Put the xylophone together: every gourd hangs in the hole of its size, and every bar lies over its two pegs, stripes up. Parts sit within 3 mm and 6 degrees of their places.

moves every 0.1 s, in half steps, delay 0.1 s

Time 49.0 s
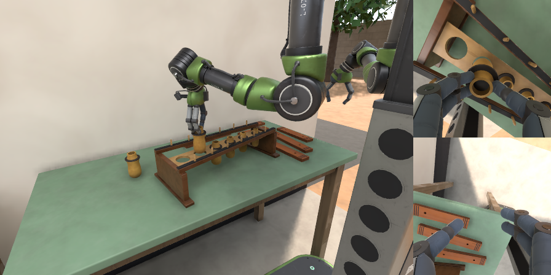C522 R664569522500600500575500434055t500464645i512535647m488536647e649530431 L493569440499600499542502591024t500521645i512480646m488480646e557529378

L501578497
L501576497
L501568497
L501554497
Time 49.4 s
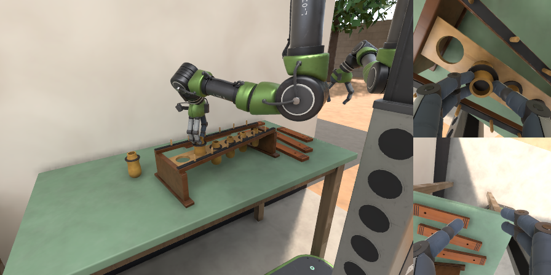C522 R664569522500600500575500434055t500464645i512535647m488536647e649530431 L493582440499600497542503591024t500521645i512480646m488480646e558529377

L501538497
L499522498
hold
hold
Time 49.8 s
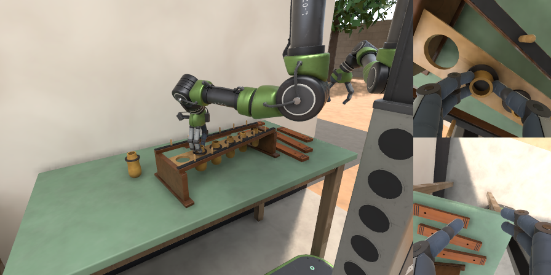C522 R664569522500600500575500434055t500464645i512535647m488536647e649530431 L493588440499600497542503591024t500521645i512480646m488480646e558529377

hold
L502500499
hold
Lt500490497i500510497m500511497
Lt500496499i500504499m500504499
L501502497t500501500i500499500m500499500
Lt500502500i500498500m500498500
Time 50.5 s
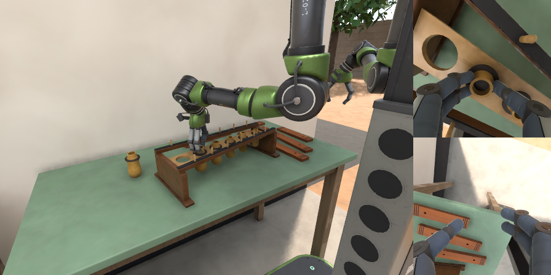C522 R664569522500600500575500434055t500464645i512535647m488536647e649530431 L493588440499600497542503591025t500522645i512480647m488480646e558529377

L501496497t500503500i500497500m500497500
L499470498t500504500i500496500m500496500
L493436499500498500500t500508500i500492500m500493500
L466404500502490499500t500505500
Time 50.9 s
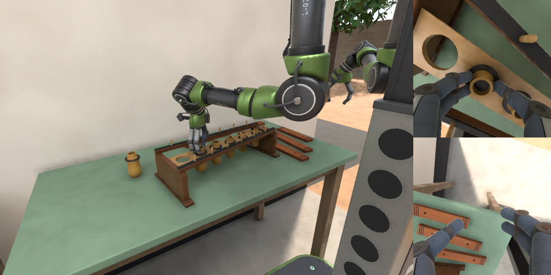C522 R664569522500600500575500434055t500464645i512535647m488536647e649530431 L493588440499600497542503591032t500525645i512477647m488477647e558529377

L433394502502482499500
L389420506502470499500m500498500
L354458512503462501500
L331500512503456501500
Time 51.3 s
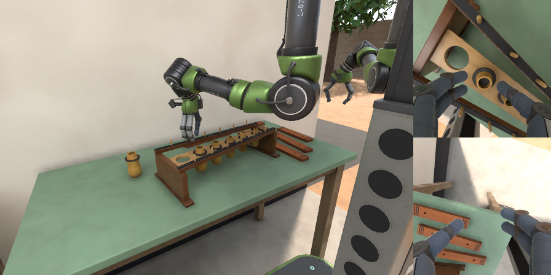C522 R665569522500600500575500434055t500464645i512535647m488536647e649530431 L482573441499600498532502595043t500530645i512470647m488471647e548530383

L322526513503454501500
L321542511503452501500
L324548512501452502500
L329548512501454502500
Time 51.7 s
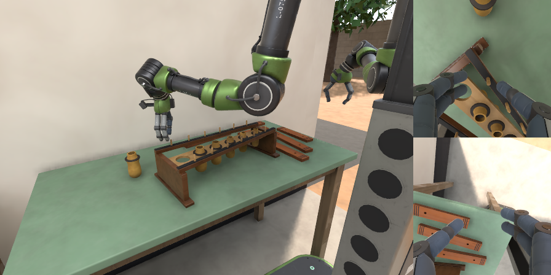C522 R664569522500600500575500434055t500464645i512535647m488536647e649530431 L459575443500600499512501599043t500530645i512470647m488471647e535528389

L339544510501456502500
L363534509501464502500
L394524506501472502500
L434514504501482502500
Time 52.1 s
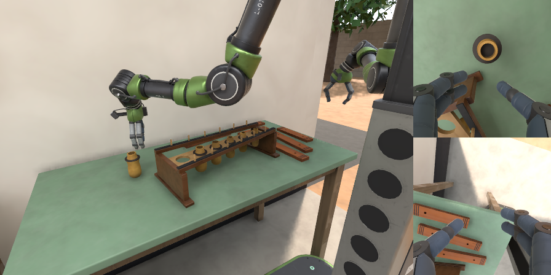C522 R664568522500600500575500434055t500464645i512535647m488536647e649530431 L433582445501600500488500599043t500530645i512470647m488471647e515522396

hold
hold
hold
hold
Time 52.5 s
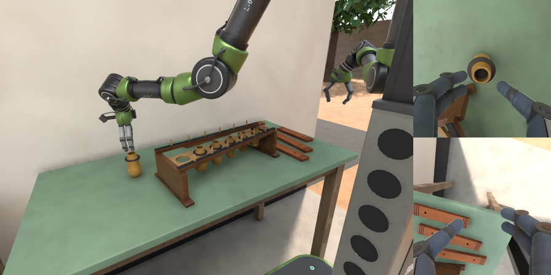C522 R664568522500600500575500434055t500464645i512535647m488536647e649530430 L425584446501600500480500598043t500530645i512470647m488471647e509519398

L502498499
hold
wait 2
L504498500
hold
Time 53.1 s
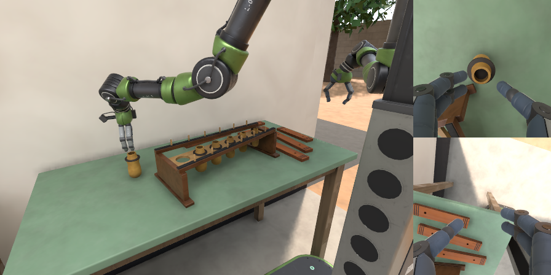C522 R664568522500600500575500434055t500464645i512535647m488536647e649530431 L425584446500600500480500598043t500530645i512470647m488471647e509519398

hold
hold
hold
L501514497
L501530497
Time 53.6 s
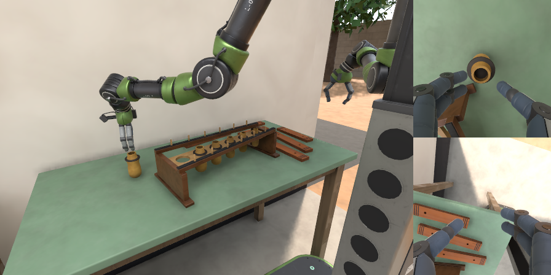C522 R664568522500600500575500434055t500464645i512535647m488536647e649530431 L425585446500600500480500598043t500530645i512470647m488471647e509519398

L501544497
L502548499
L502542499
L502532499
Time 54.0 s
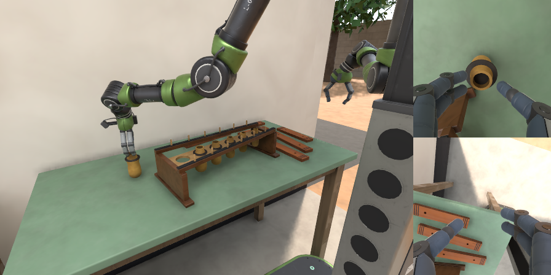C522 R664568522500600500575500434055t500464645i512535647m488536647e649530431 L425592446500600500480500598043t500530645i512470647m488471647e508518398

hold
L502508499
hold
hold
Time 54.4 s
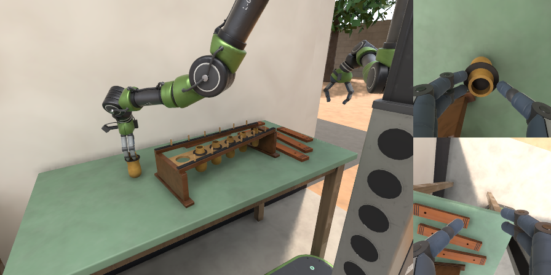C522 R664568522500600500575500434055t500464645i512535647m488536647e649530431 L425594446500600500480500598043t500530645i512470647m488471647e507518398

hold
L502500499t500496501i500505500m500505500
hold
Lt500496500i500505500m500505500
Lt500494500i500505500m500505500
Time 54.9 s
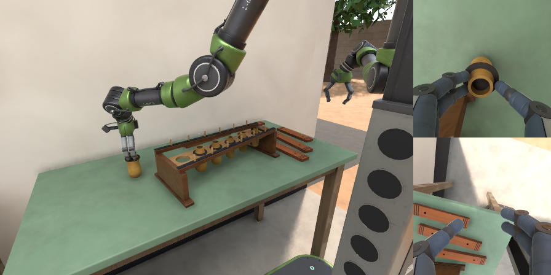C522 R664568522500600500575500434055t500464645i512535647m488536647e649530431 L425594446500600500480500598036t500527646i512474647m488475647e507518398

Lt500494500i500505500m500505500
Lt500495500i500505500m500505500
Lt500497499i500503499m500502499
Lt500491497i500507498m500507498
Lt500485494i500511496m500511496
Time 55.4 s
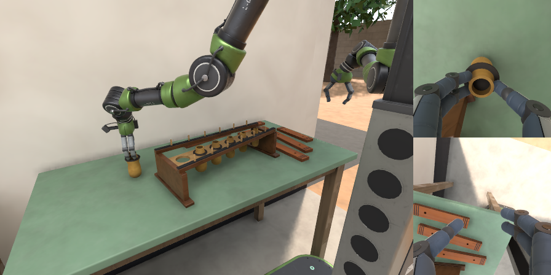C522 R664568522500600500575500434055t500464645i512535647m488536647e649530431 L425594446500600500480500598029t500524646i512477647m488478647e507518398

L501494497t500483494i500513496m500512496
L501470497t500484494i500514496m500513496
L504438498
L507398496
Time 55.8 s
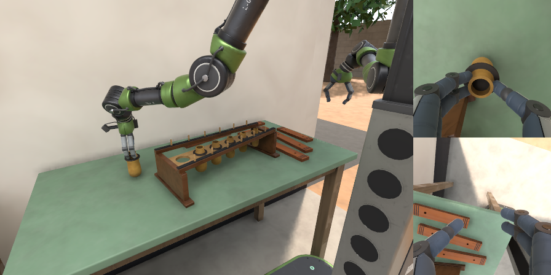C522 R664568522500600500575500434055t500464645i512535647m488536647e649530431 L425592446500600500480500598026t500522645i512478647m488478646e508518398

L515368494
L533354489500502500500
L557356480
L588374473500504500500
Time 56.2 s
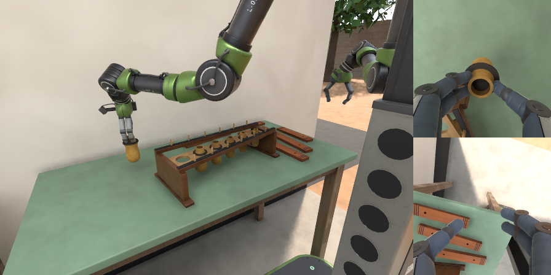C522 R664568522500600500575500434055t500464645i512535647m488536647e649530431 L427574445500600500481500598026t500522645i512478647m488478646e511520397

L614398463500506500500
L635422456500508500500
L650442450499510498500
L659460449499510498500
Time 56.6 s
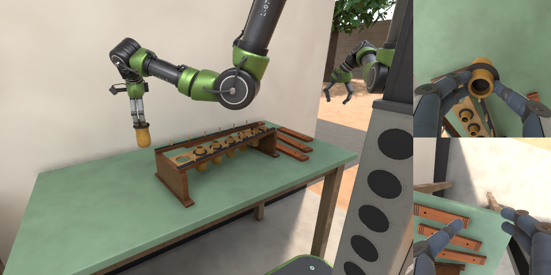C522 R664568522500600500575500434055t500464645i512535647m488536647e649530431 L444558440499600501484499599026t500522645i512478647m488478646e523525393

L663480448499510498500
L653510451499508498500
L637538455499508498500
L599558469
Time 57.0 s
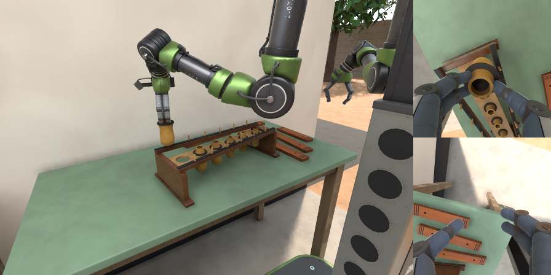C522 R664568522500600500575500434055t500464645i512535647m488536647e649530431 L468556432499600500488500599026t500522645i512478647m488478646e543529385

L560566481
L526552490
hold
hold
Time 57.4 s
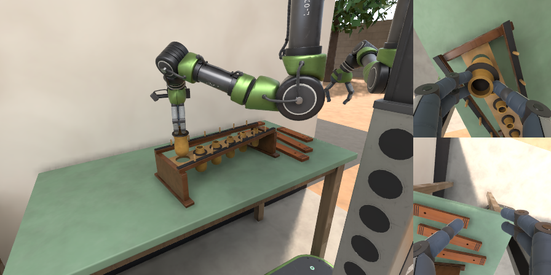C522 R664569522500600500575500434055t500464645i512535647m488536647e649530431 L478565429499600500490500600026t500522645i512478647m488478646e557530379

hold
hold
hold
L502508499497500499500
L502522499496500500500
